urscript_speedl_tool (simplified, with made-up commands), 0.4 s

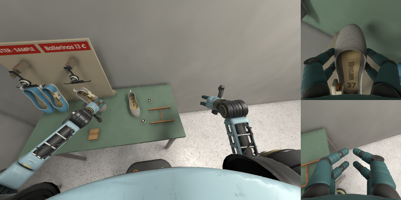R 340 485 349, 13 70 70, 98 0 -18, 8, tips 19 -12 131, 19 12 131, -19 13 131, -19 -12 131. L -364 563 370, -19 61 77, -81 34 -48, 67, tips 19 41 130, 19 -42 131, -19 -40 131, -19 36 131. Base. Camera 687, 0 81 59, 100 0 0

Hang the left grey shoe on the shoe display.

right: speedl(in_tool([0.000, 0.000, 0.000, 0.00, 0.00, 0.00]), a=5)
right: rq_move(236)
right: set_thumb([0.000, 0.000, 0.000])
right: set_index([0.000, 0.000, 0.000])
right: set_middle([0.000, 0.000, 0.000])
right: set_ring([0.000, 0.000, 0.000])
left: speedl(in_tool([-0.006, -0.060, 0.013, 0.11, -0.11, 0.67]), a=5)
left: rq_move(137)
left: set_thumb([0.000, 0.000, 0.000])
left: set_index([0.000, 0.000, 0.000])
left: set_middle([0.000, 0.000, 0.000])
left: set_ring([0.000, 0.000, 0.000])
set_base([0.000, 0.000, 0.000])
